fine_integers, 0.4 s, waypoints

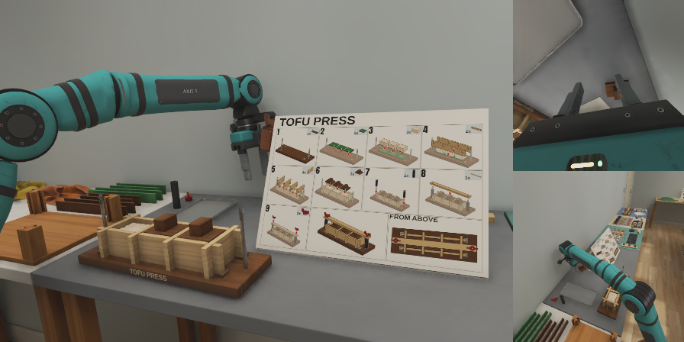R 907 -114 951, -2 -14 -99, 99 -11 0, 58. Base. Camera 126 -773 1185, 75 63 -22, 63 -77 -7
90712,-11418,95134,22667,20353,-1631,5783,0,0,0

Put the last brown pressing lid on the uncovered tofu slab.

93632,-21720,92153,23188,19342,-2051,5783,3,-10,0
